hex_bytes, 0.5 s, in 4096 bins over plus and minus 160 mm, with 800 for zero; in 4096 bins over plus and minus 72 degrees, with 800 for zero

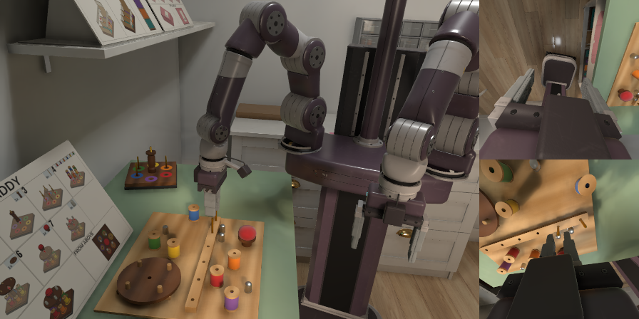R -52 498 797, -1 100 1, 25 -1 97, 20. L 298 422 558, 0 100 0, -93 0 36, 94. Base. Camera 1377, 2 41 91, 100 -4 0

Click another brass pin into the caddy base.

7F77F5836800800800C97800800800800800800000800800800
